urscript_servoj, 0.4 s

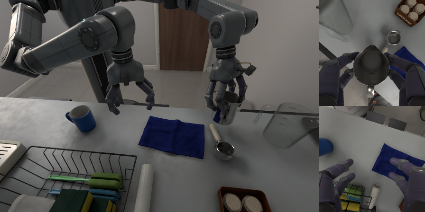R joints 58 26 -41 77 -129 110 150, 686 -123 145, 2 0 -100, 48 88 1, 97, tips 22 -58 176, 22 58 176, -22 58 176, -22 -58 176. L joints 90 18 -101 34 -85 64 -79, 902 157 131, 35 -3 -94, -10 -99 0, 58, tips 22 38 176, 22 -40 176, -22 -42 176, -22 40 175. Torso joints 674. Camera 1064 -288 510, -58 44 -68, 62 78 -2
servoj([1.0041, 0.4511, -0.7242, 1.3398, -2.2435, 1.9160, 2.6131]) # right
rq_move(91) # right
set_thumb([0.022, -0.058, 0.176]) # right
set_index([0.022, 0.058, 0.176]) # right
set_middle([-0.022, 0.058, 0.176]) # right
set_ring([-0.022, -0.058, 0.176]) # right
servoj([1.5634, 0.3120, -1.7603, 0.5866, -1.4787, 1.1095, -1.3873]) # left
rq_move(157) # left
set_thumb([0.022, 0.038, 0.176]) # left
set_index([0.022, -0.040, 0.176]) # left
set_middle([-0.022, -0.042, 0.176]) # left
set_ring([-0.022, 0.040, 0.175]) # left
set_torso([0.674])

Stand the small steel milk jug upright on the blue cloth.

servoj([1.1296, 0.6403, -0.9167, 1.4444, -1.9839, 1.8660, 2.3920]) # right
set_thumb([0.022, -0.059, 0.176]) # right
servoj([1.5640, 0.2584, -1.7415, 0.6665, -1.4649, 1.1097, -1.4841]) # left
rq_move(182) # left
set_thumb([0.021, 0.023, 0.172]) # left
set_index([0.023, -0.019, 0.171]) # left
set_middle([-0.021, -0.019, 0.171]) # left
set_ring([-0.021, 0.019, 0.170]) # left
set_torso([0.673])
